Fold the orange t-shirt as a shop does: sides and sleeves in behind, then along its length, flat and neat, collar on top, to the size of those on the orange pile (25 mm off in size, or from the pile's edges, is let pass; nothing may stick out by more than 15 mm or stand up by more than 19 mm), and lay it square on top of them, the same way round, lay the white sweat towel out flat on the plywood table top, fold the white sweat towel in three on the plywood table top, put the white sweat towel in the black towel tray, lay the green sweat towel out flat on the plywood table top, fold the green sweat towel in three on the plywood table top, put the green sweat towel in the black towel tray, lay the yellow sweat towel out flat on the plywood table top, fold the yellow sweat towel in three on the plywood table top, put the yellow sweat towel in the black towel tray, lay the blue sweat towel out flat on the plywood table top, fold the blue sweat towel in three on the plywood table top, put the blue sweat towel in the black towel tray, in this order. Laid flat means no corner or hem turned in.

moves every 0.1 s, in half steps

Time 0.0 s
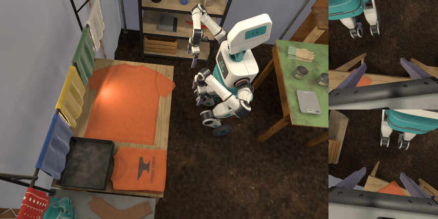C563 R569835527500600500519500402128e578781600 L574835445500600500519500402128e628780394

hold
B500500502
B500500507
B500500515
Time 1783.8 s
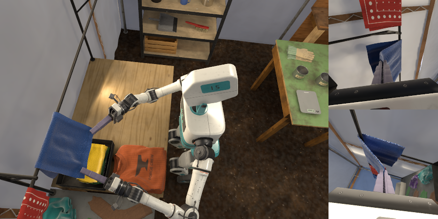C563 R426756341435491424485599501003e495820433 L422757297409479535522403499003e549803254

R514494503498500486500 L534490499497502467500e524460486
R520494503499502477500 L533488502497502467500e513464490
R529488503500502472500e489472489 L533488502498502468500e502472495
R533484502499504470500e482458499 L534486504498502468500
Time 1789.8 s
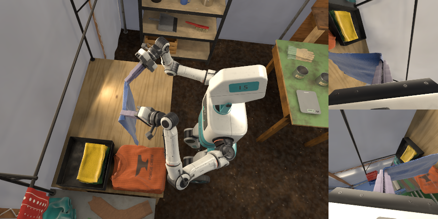C563 R463741408434536434549587498003e527787468 L462740364419547534450413502003e532764291

R480506562501502502500 L479506560501500504500
R479506556501502502500 L477506555
R479508549501502502500 L477508550
R478510541501502502500 L476508542499500503500
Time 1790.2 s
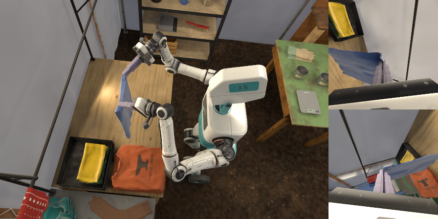C563 R459742420433535435548588498003e529788474 L457742375418546534452412501003e528763300

R476510536501502504500 L476510536500500504500
R473514528 L473514528
R471518525501500502500 L470518523501500504500
R470522523499500503500 L467522520
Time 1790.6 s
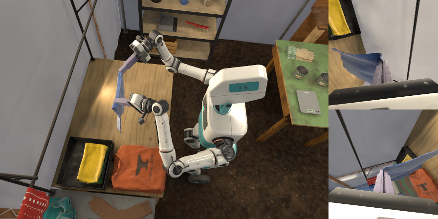C563 R453745426432534436546589498003e530790477 L451745381417544534454411501003e526765305

R471524520 L467524520
R472524516501502502500 L467524515499500503500
R472522511501502504500e498512494 L468524513
R473524509 L470522510501500502500
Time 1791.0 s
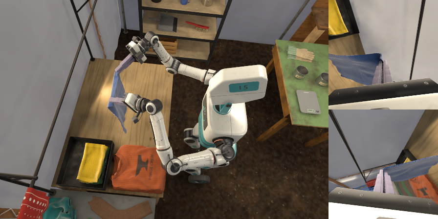C563 R447751429431533436545590498003e530793477 L444751385416543534455411502003e524768308

R475520508 L473520507501500504500
R487512505 L484512504
R496504501501500502500
hold
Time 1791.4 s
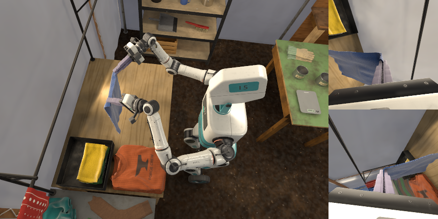C563 R444753430430533436544590498003e530795477 L441753386416541534456410501003e524770308

hold
hold
hold
hold
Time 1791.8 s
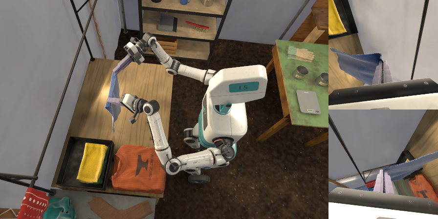C563 R444753430430533436544590498003e530795477 L441753386416542534456410501003e524770308

L499498498
hold
hold
L500500500
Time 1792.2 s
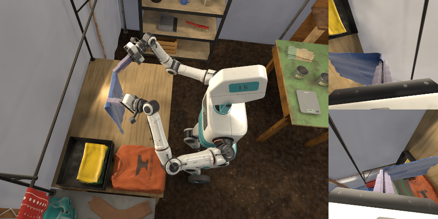C563 R444753430430533436544590498003e530795477 L441753385416542534456410501003e524770308

hold
hold
hold
R493502499 L492504501
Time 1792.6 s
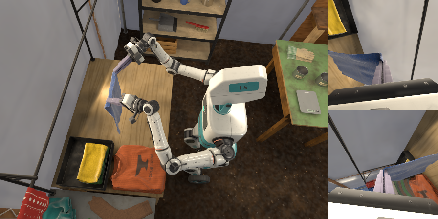C563 R444753430430533436544590498003e530795477 L441753385416541534456410501003e524770308

R485506500499500503500 L483506500499500503500
R478508500500500504500 L478508500500500504500
R475510502500500506500 L477508501500500506500
R472510500500500506500 L475510502500500506500
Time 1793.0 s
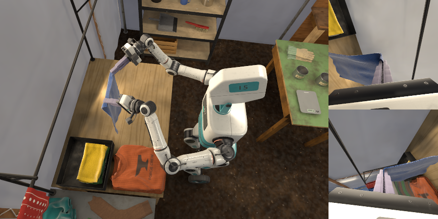C563 R439755430430531436541591498003e530795476 L436755386414539534459409502003e523771309

R470512501500500506500 L471512503500500506500
R470512501500502506500 L468512502501500508500
R468510502500502506500 L468512500501500508500
R466512501501500508500 L468512500501500508500
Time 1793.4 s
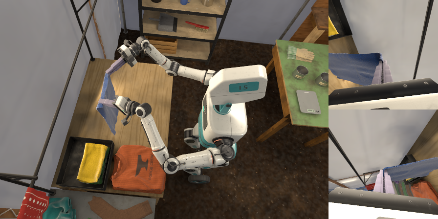C563 R432757430428528436537593499003e530796474 L429757386413535534463407501003e522775310

R466512501499500509500 L464512502501500508500
R464512502499502509500 L464514502501500508500
R465512503501502508500 L466514501500500506500
R466512501501500508500 L468512502500500506500
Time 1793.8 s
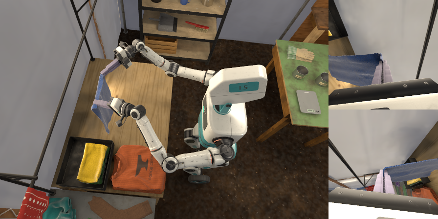C563 R424760431427524436532595499003e529796472 L421760386411531534468405501003e521778312

R468512500500500506500 L468510502501500508500
R468510502500502506500 L468512502499500509500
R470510501500502506500 L470512501500500506500
R472510500500500506500 L473508502500500506500
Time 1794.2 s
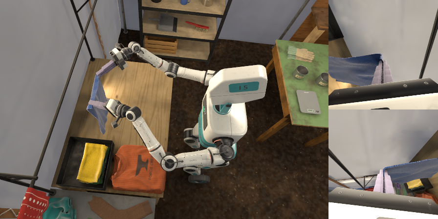C563 R418763431425521437528596499003e528794470 L414763387410526534472404501003e521780314

R477508501500500506500 L475508502500500506500
R479506502 L478508500500500506500
R481508501500502504500 L482508499e498500505
L489504500e502496499
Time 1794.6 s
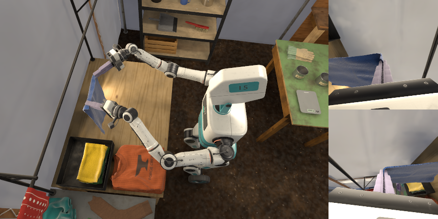C563 R413765431425518437525597499003e527793468 L410765387409524534475403501003e520781316

hold
hold
R500500500
hold
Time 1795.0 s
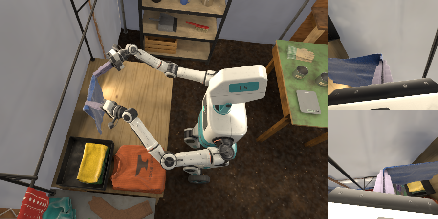C563 R413765431424518437524597499003e527793468 L410765387409523535475403501003e520780316

hold
hold
hold
hold
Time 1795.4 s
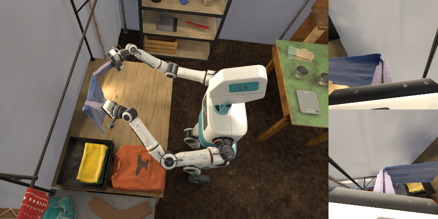C563 R413765431424518437524597499003e527793468 L410765387409524535475403501003e520780316

hold
hold
hold
hold
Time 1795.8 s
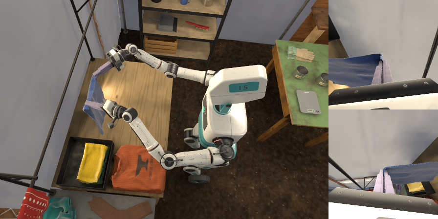C563 R413765431424518437524597499003e527793468 L410765387409524535475403501003e520780316

hold
hold
R504506500500500500500 L506506500
R511514500 L513514499500500500500
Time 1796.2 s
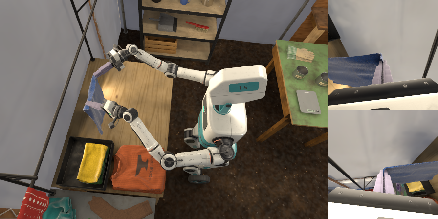C563 R414765431424518437525597499003e527794468 L410765387409524535475403501003e520781316

R513518501501500497500 L514518497499498498500
R515518500 L512518497
R515518500501500497500 L515518500499500498500
R515520500499502498500e503528503 L517518500499500498500
